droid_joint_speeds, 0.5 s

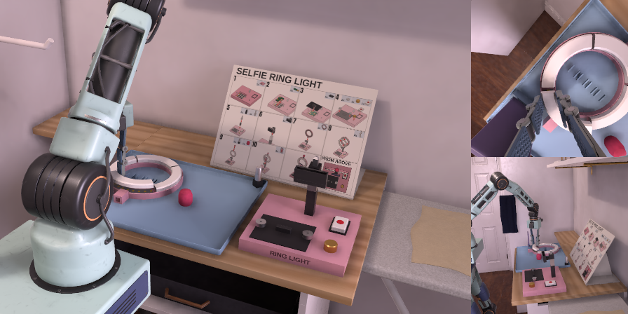R joints -3 41 35 99 -30 49 -10, 478 243 61, 0 0 -100, 87 -49 0, 27. Torso joints 438. Base. Camera -559 -526 754, 82 34 -45, 41 -91 5

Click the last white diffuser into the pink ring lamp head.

[-0.05, 0.08, -0.07, 0.01, -0.07, -0.10, 0.05, 1.00, 0.000, 0.000, 0.000, 0.000]
